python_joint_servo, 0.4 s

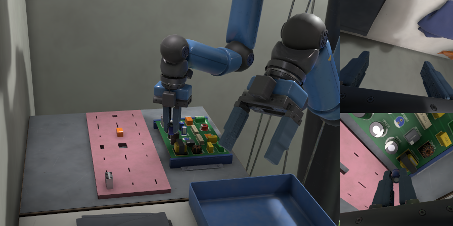R joints -16 1 111 0 -112 -24, 420 -119 101, 1 1 -100, -64 77 0, 15. L joints 17 20 118 0 -94 -17, 607 379 315, 65 20 -73, -7 98 20, 94. Torso joints 735. Base. Camera 1129 908 700, -52 -75 -41, -83 55 3
right.servo_j([-0.274, 0.018, 1.945, 0.004, -1.955, -0.418])
right.gripper.move(0.015)
left.servo_j([0.303, 0.344, 2.053, 0.004, -1.648, -0.304])
left.gripper.move(0.094)
torso.move(0.735)
base.move(0.000, 0.000, 0.000)

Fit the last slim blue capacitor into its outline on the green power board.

right.servo_j([-0.235, -0.197, 2.131, -0.005, -1.933, -0.915])
right.gripper.move(0.011)
left.servo_j([0.303, 0.345, 2.050, 0.003, -1.646, -0.304])
